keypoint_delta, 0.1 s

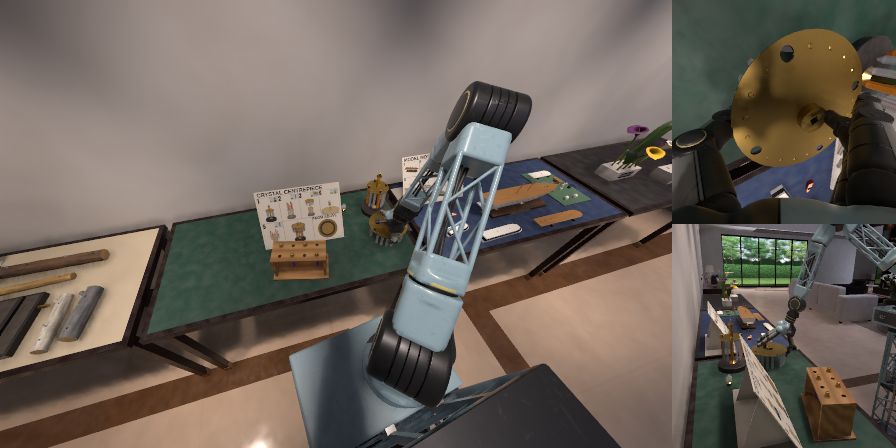R 276 878 755, -2 92 40, -3 -40 92, 107, tips 0 -65 176, 30 102 174, 0 65 179, -30 104 172. Base. Head -22 48. Camera 964, 0 74 67, 100 0 0

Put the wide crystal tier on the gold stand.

R500479499500495516501505489t500529498i500506497m500454494r500495503
